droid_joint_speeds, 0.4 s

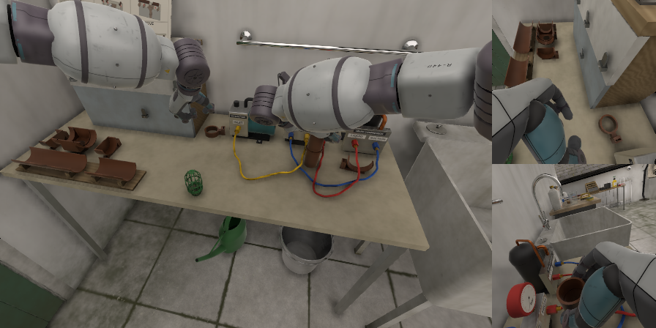R joints 126 7 -120 77 -118 101 12, 891 -42 153, 69 -18 -70, -25 -97 0, 51, tips 22 20 153, 30 92 154, 5 91 154. L joints 140 49 -125 97 -107 72 -14, 842 356 173, 52 -26 -82, 17 -90 40, 19, tips 24 -31 133, 25 -86 135, 9 -54 93. Torso joints 416. Base. Head 16 43. Camera 222 22 593, 70 19 -69, 27 -96 0

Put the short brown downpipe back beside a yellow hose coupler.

[0.00, 0.00, 0.00, 0.00, 0.00, 0.00, 0.00, 0.50, 0.000, -0.015, 0.000, 0.000, 0.017, 0.000, 0.000, 0.015, 0.000, 0.00, 0.00, 0.00, 0.00, 0.00, 0.00, 0.00, 0.83, 0.000, 0.000, 0.000, 0.000, 0.000, 0.000, 0.000, 0.000, 0.000, 0.000, 0.000, 0.000, 0.000, 0.00, 0.00]
